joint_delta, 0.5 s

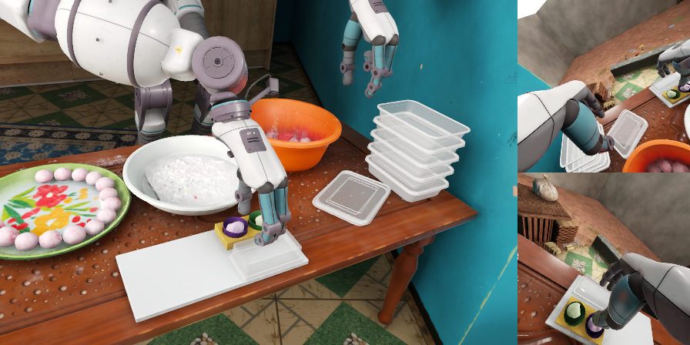R joints 85 36 -72 88 25 -59 61, 834 -137 79, 0 0 -100, 100 -1 0, 58, tips 21 19 154, 34 97 155, 9 97 155. L joints 90 50 -70 119 32 -77 67, 712 155 247, -1 0 -100, -100 0 1, 28, tips 21 -25 153, 22 -91 155, 9 -54 93. Torso joints 266. Camera 1280 -424 504, -71 46 -53, 49 87 9

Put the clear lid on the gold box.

R520469496446508512491507t500497500i500503500m500503500 L499500500499500501500501t500500500i500501500m500500500
